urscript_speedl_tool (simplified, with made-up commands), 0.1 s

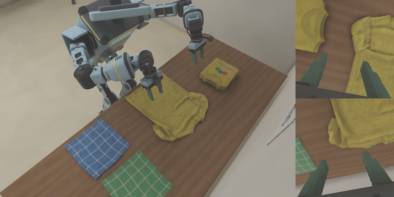R 78 875 699, 29 92 -26, 68 -1 73, 60. L 344 880 986, 27 93 -26, -68 -1 -73, 59. Base. Camera 1903, 3 79 61, 100 -4 0

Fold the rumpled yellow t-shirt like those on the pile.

right: speedl(in_tool([0.033, 0.037, 0.002, 0.01, 0.06, 0.00]), a=5)
right: rq_move(116)
left: speedl(in_tool([0.004, 0.001, 0.018, 0.01, 0.06, 0.00]), a=5)
left: rq_move(119)
set_base([0.000, 0.000, 0.00])
